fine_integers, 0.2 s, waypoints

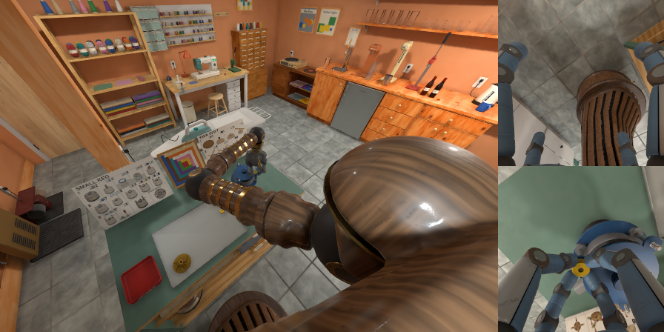R 646 -498 1009, 0 0 -100, 94 34 -1, 21, tips 0 -20 178, 20 0 177, 0 20 178, -20 0 178. L 50 563 867, 0 0 -100, 97 23 0, 195, tips 0 110 179, 110 0 179, 0 -110 179, -110 0 179. Base. Head -36 46. Camera 100 -47 1792, 56 -41 -72, -59 -81 0
64578,-49805,100918,-18055,-25682,78,2094,0,-2040,17778,2040,-19,17739,5,2014,17814,-2037,-21,17776,4953,56294,86665,19545,24595,59,19540,0,10975,17884,10983,4,17879,0,-10968,17887,-10979,2,17881,0,0,0,-6295,8002

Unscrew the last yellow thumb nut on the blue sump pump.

64514,-49825,101049,-12145,-28959,99,619,0,-1315,17338,1033,-186,17229,-31,663,17060,-774,68,17097,4942,56353,86679,19630,24548,-56,19540,0,10975,17884,10983,4,17879,0,-10968,17887,-10979,2,17881,7,10,0,-6291,8002
